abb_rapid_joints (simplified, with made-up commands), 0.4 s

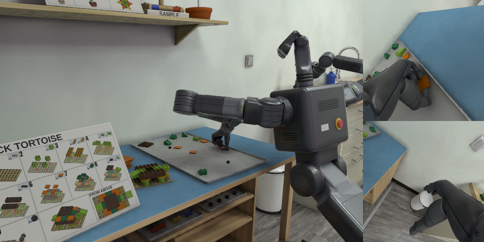R joints 68 123 -26 132 112 -66 24, 321 -389 1002, 0 0 -100, 100 0 0, 96, tips 15 -12 123, 21 106 124, 4 106 125, -13 107 122, -28 104 102. L joints 108 39 -115 129 41 -67 92, 452 88 739, 0 0 -100, -97 24 0, 16, tips 17 -25 106, 17 -67 107, 6 -44 71, -10 -40 63, -21 -39 57. Torso joints 152. Base. Camera -657 1149 1254, 79 -57 -23, -58 -81 0
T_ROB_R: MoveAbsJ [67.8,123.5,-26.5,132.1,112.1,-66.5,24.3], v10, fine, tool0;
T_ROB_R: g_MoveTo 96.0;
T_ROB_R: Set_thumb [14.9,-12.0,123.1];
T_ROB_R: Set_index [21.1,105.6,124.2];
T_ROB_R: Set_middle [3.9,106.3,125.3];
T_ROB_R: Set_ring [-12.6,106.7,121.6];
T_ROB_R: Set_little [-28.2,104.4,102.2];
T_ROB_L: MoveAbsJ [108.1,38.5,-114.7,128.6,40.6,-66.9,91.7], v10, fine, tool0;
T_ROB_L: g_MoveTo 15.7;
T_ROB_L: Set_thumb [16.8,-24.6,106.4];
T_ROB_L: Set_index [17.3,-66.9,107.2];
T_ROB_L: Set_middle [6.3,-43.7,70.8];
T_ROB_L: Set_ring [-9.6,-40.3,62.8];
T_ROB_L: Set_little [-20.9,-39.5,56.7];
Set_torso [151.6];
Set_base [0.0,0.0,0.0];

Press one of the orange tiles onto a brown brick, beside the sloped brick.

T_ROB_L: MoveAbsJ [109.7,39.0,-113.7,129.5,43.0,-67.5,90.8], v30, fine, tool0;
T_ROB_L: g_MoveTo 0.7;
T_ROB_L: Set_thumb [17.9,-38.5,101.2];
T_ROB_L: Set_index [19.6,-52.9,101.0];
T_ROB_L: Set_middle [6.3,-43.7,66.7];
T_ROB_L: Set_ring [-9.6,-40.3,58.9];
T_ROB_L: Set_little [-20.5,-40.0,54.0];
Set_base [0.1,0.0,0.0];
